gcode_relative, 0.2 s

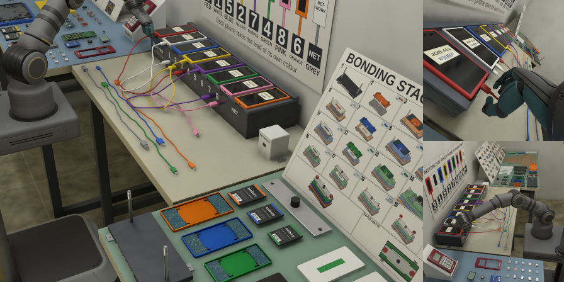R 532 180 86, 17 0 -99, 0 -100 0, 12, tips 14 22 91, 14 57 92, 5 37 63. Base. Camera -144 -1537 802, 41 74 -54, 88 -47 2

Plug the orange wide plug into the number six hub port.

G91 G1 X-4.8 Y-0.1 Z7.4 A0.0 B0.0 C0.0 S11.3
